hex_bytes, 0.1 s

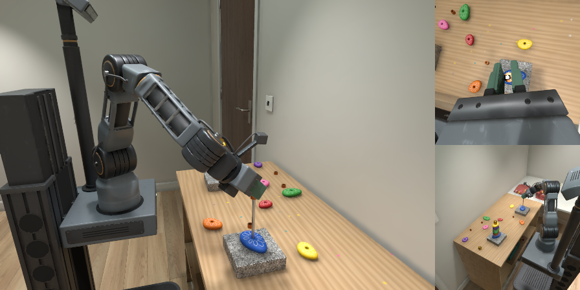R 90 292 592, 64 67 38, 51 0 -86, 16. Base. Camera 1294, 0 29 96, 100 2 0

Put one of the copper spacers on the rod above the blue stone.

7427FF8AA800800800FFF800800800
